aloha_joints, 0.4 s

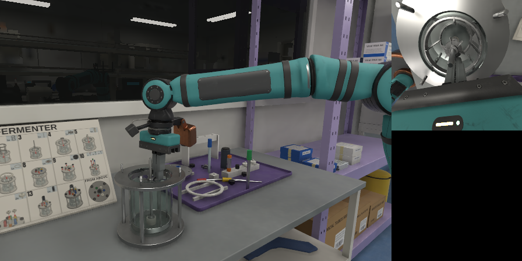R joints -39 14 84 3 81 113, 634 481 949, -1 6 -100, 96 27 0, 0. Base. Camera 18 842 1212, 77 -61 -19, -62 -78 2
[-0.683, 0.248, 1.457, 0.052, 1.408, 1.969, 0.00, 0.000, 0.000, 0.000]

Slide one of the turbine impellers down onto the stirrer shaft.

[-0.683, 0.256, 1.540, 0.053, 1.317, 1.964, 0.00, 0.000, 0.000, 0.000]
